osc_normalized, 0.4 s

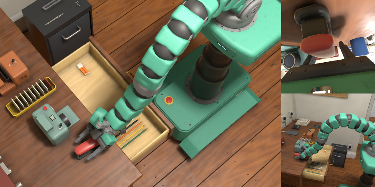R 767 22 155, 81 -8 -58, 10 99 0, 70. Camera 1006 488 1838, -30 -28 -91, -76 64 5

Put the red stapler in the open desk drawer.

[-0.002, 0.003, 0.004, 0.000, 0.000, 0.000, 0.89]
